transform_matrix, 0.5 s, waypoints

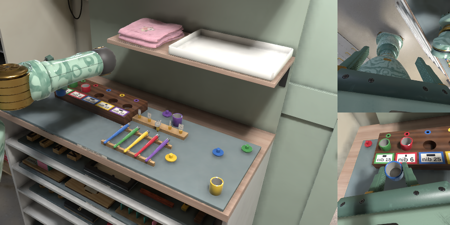R 523 -266 974, 73 -35 -59, -43 -90 0, 39. L 349 -2 1213, 0 0 -100, 0 -100 0, 110. Base. Camera -735 -529 1609, 84 -13 -52, -12 -99 5
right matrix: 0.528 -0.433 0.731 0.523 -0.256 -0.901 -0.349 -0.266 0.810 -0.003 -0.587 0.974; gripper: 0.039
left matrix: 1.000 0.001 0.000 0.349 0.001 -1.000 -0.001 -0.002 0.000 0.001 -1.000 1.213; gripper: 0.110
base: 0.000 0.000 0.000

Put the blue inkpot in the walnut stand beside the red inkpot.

right matrix: 0.589 -0.406 0.699 0.543 -0.262 -0.914 -0.310 -0.380 0.765 -0.001 -0.644 0.975; gripper: 0.029
left matrix: 1.000 0.001 0.000 0.349 0.001 -1.000 0.000 -0.002 0.000 0.000 -1.000 1.213
